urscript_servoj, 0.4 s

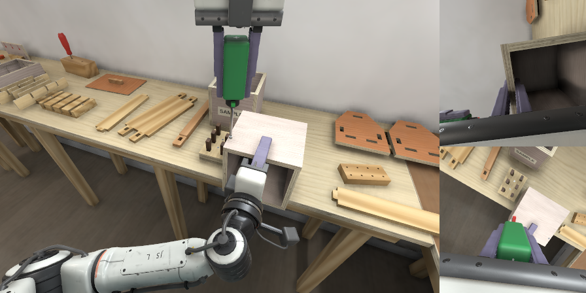R joints 118 4 -100 54 117 -99 50, 531 -27 297, 3 1 -100, 0 -100 -1, 42. L joints 39 11 -79 109 -43 -67 -14, 514 -106 163, 93 -36 0, 0 0 -100, 12. Torso joints 372. Base. Head 0 43. Camera 150 0 497, 73 0 -68, 0 -100 0
servoj([2.0648, 0.0663, -1.7487, 0.9379, 2.0402, -1.7291, 0.8651]) # right
rq_move(172) # right
servoj([0.6797, 0.1907, -1.3781, 1.9045, -0.7452, -1.1670, -0.2498]) # left
rq_move(232) # left
set_torso([0.372])
set_base([0.000, 0.000, 0.0000])
set_head([0.0006, 0.7512])

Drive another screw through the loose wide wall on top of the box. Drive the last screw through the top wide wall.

servoj([2.0360, 0.0622, -1.7620, 0.9395, 2.0340, -1.7141, 0.8715]) # right
rq_move(192) # right
servoj([0.6805, 0.1890, -1.3763, 1.9036, -0.7230, -1.1744, -0.2625]) # left
rq_move(255) # left
set_torso([0.371])
set_head([0.0032, 0.7508])
